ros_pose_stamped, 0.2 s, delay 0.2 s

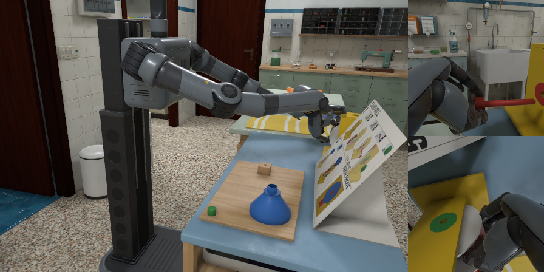R 725 158 99, 79 55 -26, -30 -1 -95, 31, tips 16 23 123, 25 68 124, 6 72 124, -14 43 56. L 772 316 84, 37 -65 -66, -90 -8 -42, 8, tips 17 -30 123, 25 -64 125, 6 -45 64, -14 -43 57. Base. Camera 573 -1086 469, -28 90 -33, 95 30 2
right_pose: {position: {x: 0.7248, y: 0.1577, z: 0.0991}, orientation: {x: -0.670, y: 0.423, z: -0.236, w: 0.562}}
right_gripper: {position: 0.0308}
right_thumb: {thumb_x: 0.0161, thumb_y: 0.0228, thumb_z: 0.1230}
right_index: {index_x: 0.0254, index_y: 0.0678, index_z: 0.1240}
right_middle: {middle_x: 0.0056, middle_y: 0.0724, middle_z: 0.1245}
right_ring: {ring_x: -0.0136, ring_y: 0.0433, ring_z: 0.0560}
left_pose: {position: {x: 0.7719, y: 0.3158, z: 0.0842}, orientation: {x: 0.618, y: -0.670, z: 0.400, w: 0.096}}
left_gripper: {position: 0.0084}
left_thumb: {thumb_x: 0.0169, thumb_y: -0.0296, thumb_z: 0.1231}
left_index: {index_x: 0.0250, index_y: -0.0640, index_z: 0.1247}
left_middle: {middle_x: 0.0056, middle_y: -0.0450, middle_z: 0.0639}
left_ring: {ring_x: -0.0135, ring_y: -0.0426, ring_z: 0.0569}
base: {forward: 0.0000, left: 0.0000, turn_left: 0.000}

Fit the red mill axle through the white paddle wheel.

right_pose: {position: {x: 0.7250, y: 0.1578, z: 0.0990}, orientation: {x: -0.665, y: 0.428, z: -0.236, w: 0.565}}
right_gripper: {position: 0.0160}
right_thumb: {thumb_x: 0.0216, thumb_y: 0.0676, thumb_z: 0.1032}
right_index: {index_x: 0.0235, index_y: 0.0472, index_z: 0.1163}
right_middle: {middle_x: 0.0056, middle_y: 0.0457, middle_z: 0.1134}
right_ring: {ring_x: -0.0134, ring_y: 0.0434, ring_z: 0.0560}
left_pose: {position: {x: 0.7785, y: 0.2982, z: 0.0865}, orientation: {x: 0.623, y: -0.662, z: 0.405, w: 0.100}}
left_gripper: {position: 0.0000}
left_thumb: {thumb_x: 0.0186, thumb_y: -0.0396, thumb_z: 0.1207}
left_index: {index_x: 0.0241, index_y: -0.0545, index_z: 0.1216}
left_middle: {middle_x: 0.0056, middle_y: -0.0450, middle_z: 0.0638}
left_ring: {ring_x: -0.0134, ring_y: -0.0426, ring_z: 0.0568}
